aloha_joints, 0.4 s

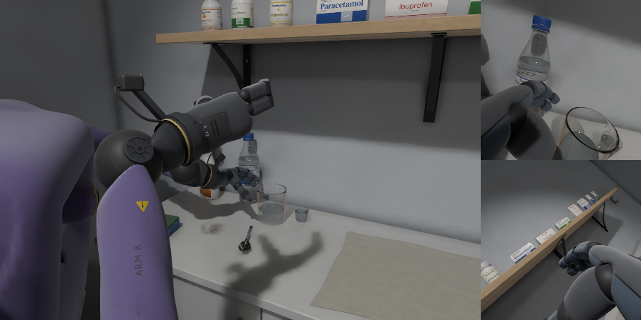R joints 55 28 -28 142 18 -62 119, 485 -78 1176, 35 94 6, 91 -35 20, 83, tips 17 -11 104, 26 92 107, 7 92 107. L joints 68 48 -74 118 4 -87 153, 613 245 890, 75 -32 -57, -40 -92 -1, 83, tips 17 19 100, 26 -100 102, 7 -100 102. Torso joints 241. Camera 364 -581 1237, 24 93 -29, 97 -26 -2
[1.193, 0.844, -1.283, 2.066, 0.073, -1.519, 2.665, 1.00, 0.017, 0.019, 0.100, 0.026, -0.100, 0.102, 0.007, -0.100, 0.102, 0.952, 0.488, -0.482, 2.485, 0.313, -1.084, 2.078, 1.00, 0.017, -0.011, 0.104, 0.026, 0.092, 0.107, 0.007, 0.092, 0.107, 0.241]

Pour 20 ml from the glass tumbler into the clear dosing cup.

[1.241, 0.883, -1.257, 2.239, 0.143, -1.666, 2.651, 1.00, 0.017, 0.019, 0.100, 0.026, -0.101, 0.102, 0.007, -0.100, 0.102, 0.952, 0.488, -0.483, 2.484, 0.313, -1.084, 2.078, 1.00, 0.017, -0.011, 0.104, 0.026, 0.092, 0.107, 0.007, 0.092, 0.107, 0.241]
